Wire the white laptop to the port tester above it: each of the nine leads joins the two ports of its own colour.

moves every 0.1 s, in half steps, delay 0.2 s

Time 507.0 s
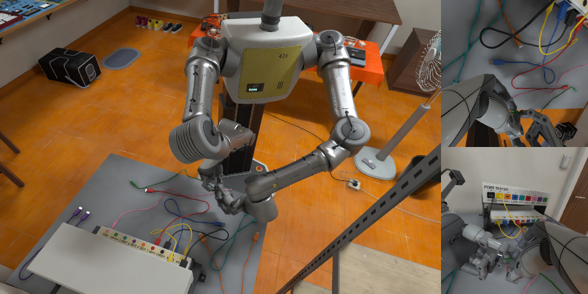C549 R499703372516588456419487443000t518542623i519560624m507549568r489547560e486611354 L501702370440512579507402519000t518460622i519437624m507453580r489457571e602634381

Lt501492496i502511494m500500496r500500497
Lt501490496i502512494r500500497
Lt501490496m500500497r500500497
Lt501490496m500500497r500500497
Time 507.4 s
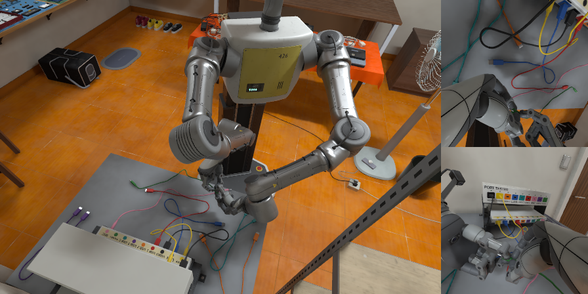C549 R499703372516588456419486443000t518542623i519560624m507549568r489547560e486611354 L501702370440511579507402519000t518459622i519438623m507453577r489457569e602634381

Lt501490496m500500497r500500497
Lt501490496m500500497r500500497
Lt501490496m500500497r500499497
Lt501490496m500500497r500499497
Lt501490496m500500497
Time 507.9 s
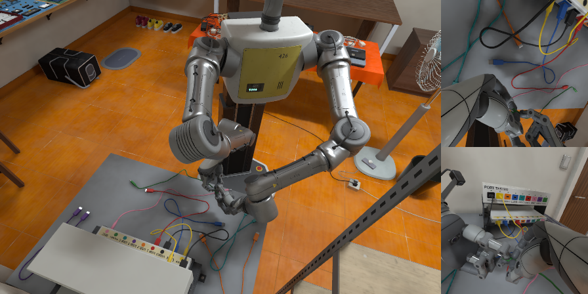C549 R499703372516588456419486443000t518542623i519560624m507549568r489547560e486611354 L501702370440512579507402519000t518459622i519438623m507453573r489456565e602634381

Lt501490496m500499497r500499498
Rt501506498i501495498 Lt501490496
Rt500502499i500498499 Lt501490496m500499499r500499499
Rt500499500i500501500 Lt501490496r500499499
